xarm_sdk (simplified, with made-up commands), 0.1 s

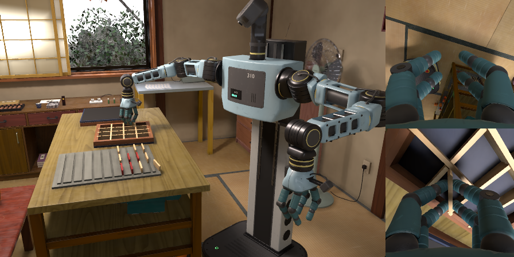R 287 -660 48, 1 1 -100, 96 29 1, 0, tips 18 -7 130, 19 8 130, -19 9 131, -19 -7 130. L 424 483 89, 0 5 -100, 99 -14 0, 24, tips 19 20 131, 19 -20 131, -19 -20 130, -19 21 131. Base. Camera 1133 915 587, -60 -74 -31, -77 63 0
right.set_servo_cartesian([287.3, -660.4, 48.4, 179.3, -0.4, 107.1])
right.set_gripper_position(0)
right.move_thumb(18.3, -6.9, 129.5)
right.move_index(18.6, 8.4, 130.5)
right.move_middle(-18.6, 8.7, 130.6)
right.move_ring(-18.6, -6.7, 130.4)
left.set_servo_cartesian([423.8, 482.8, 89.1, -179.8, -2.9, 81.7])
left.set_gripper_position(184)
left.move_thumb(18.7, 20.3, 130.9)
left.move_index(18.6, -20.1, 131.1)
left.move_middle(-18.6, -19.8, 130.5)
left.move_ring(-18.6, 20.5, 130.6)
base.move(0.0, 0.0, 0.0)

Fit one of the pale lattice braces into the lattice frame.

right.set_servo_cartesian([286.9, -660.0, 44.8, 179.4, 0.0, 107.2])
right.move_thumb(18.4, 19.4, 111.6)
right.move_index(18.6, -32.3, 93.8)
right.move_middle(-18.6, -33.2, 93.7)
right.move_ring(-18.6, 32.8, 95.7)
left.set_servo_cartesian([424.2, 482.2, 89.1, -179.8, -2.8, 81.7])
left.set_gripper_position(186)
left.move_thumb(18.7, 20.5, 130.5)
left.move_index(18.6, -21.1, 131.1)
left.move_middle(-18.6, -19.9, 130.5)
left.move_ring(-18.6, 20.6, 130.6)
